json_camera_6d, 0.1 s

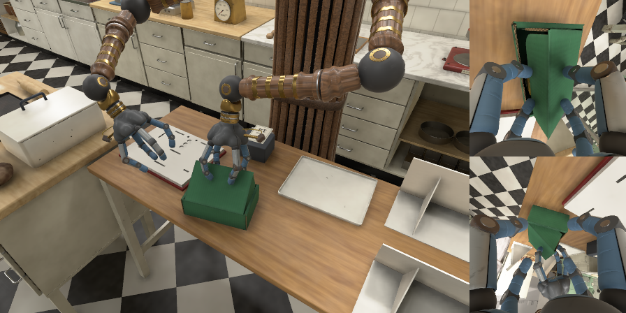R -261 -4 1076, 60 75 30, 67 -67 34, 101, tips 0 -60 179, 60 0 179, 0 61 179, -61 0 179. L -35 58 1071, -10 94 32, 45 33 -83, 80, tips 0 50 179, 50 0 179, 0 -50 179, -50 1 179. Base. Camera 863, -3 -76 -65
{"right": {"position": [-0.261, -0.004, 1.076], "rotation": [-0.449, 0.002, 0.894, 0.666, -0.666, 0.336], "gripper": 0.101, "thumb": [0.000, -0.060, 0.179], "index": [0.060, 0.000, 0.179], "middle": [0.000, 0.061, 0.179], "ring": [-0.061, 0.000, 0.179]}, "left": {"position": [-0.035, 0.058, 1.071], "rotation": [0.888, -0.062, 0.456, 0.450, 0.326, -0.831], "gripper": 0.080, "thumb": [0.000, 0.050, 0.179], "index": [0.050, 0.000, 0.179], "middle": [0.000, -0.050, 0.179], "ring": [-0.050, 0.001, 0.179]}, "base": [0.000, 0.000, 0.000]}

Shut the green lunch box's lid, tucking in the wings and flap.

{"right": {"position": [-0.246, -0.011, 1.088], "rotation": [-0.454, -0.002, 0.891, 0.686, -0.639, 0.348], "gripper": 0.080, "thumb": [0.000, -0.047, 0.179], "index": [0.048, 0.000, 0.179], "middle": [0.000, 0.049, 0.179], "ring": [-0.049, 0.000, 0.179]}, "left": {"position": [-0.034, 0.064, 1.080], "rotation": [0.893, -0.123, 0.433, 0.445, 0.389, -0.807], "gripper": 0.079, "thumb": [0.000, 0.050, 0.178], "index": [0.050, 0.000, 0.179], "middle": [-0.001, -0.050, 0.179], "ring": [-0.049, -0.001, 0.179]}, "base": [0.000, 0.000, 0.000]}
